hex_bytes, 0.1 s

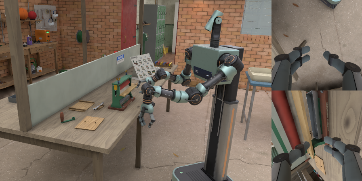R 50 634 2004, -76 63 14, 58 76 -27, 32, tips 0 -25 146, 12 24 146, -12 24 146. L 88 689 1436, 0 100 0, 78 -1 -63, 30, tips 0 24 145, 12 -23 147, -12 -23 146. Base. Camera 800, 1 31 95, 100 -3 0

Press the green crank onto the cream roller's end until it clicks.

800800800800800800BE3800800800800800800800800800800800800800800800C238008008008008008008008008007A393F80F
